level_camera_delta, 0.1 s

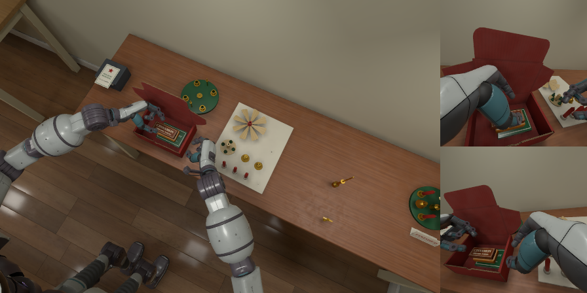R -116 1103 332, -59 73 34, 50 0 87, 14, tips 21 34 153, 23 82 155, 8 54 93. L -268 1105 442, 62 73 -28, -43 1 -90, 24, tips 22 -27 153, 22 -88 155, 9 -55 92. Base. Camera 2057, 0 96 29, 100 0 0

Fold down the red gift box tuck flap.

R447517511500496500501t500500500i500500500m500500500 L490449504499501499495t499497500i500505500m500500500 B500500500
